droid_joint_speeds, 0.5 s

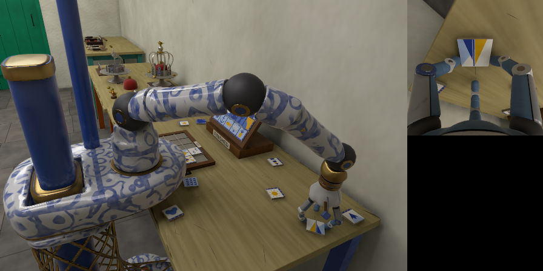R joints 55 66 34 72 -30 50 -123, 547 -316 19, 9 10 -99, -24 97 7, 62, tips 0 -39 147, 34 20 147, -34 20 147. Torso joints 584. Base. Camera -67 -715 626, 39 79 -47, 90 -43 4

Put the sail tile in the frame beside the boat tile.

[0.00, 0.00, 0.00, 0.00, 0.00, 0.00, 0.00, 0.76, 0.000, 0.010, -0.005, -0.015, -0.012, -0.008, 0.017, -0.010, -0.006, 0.000, 0.000, 0.000, 0.000]
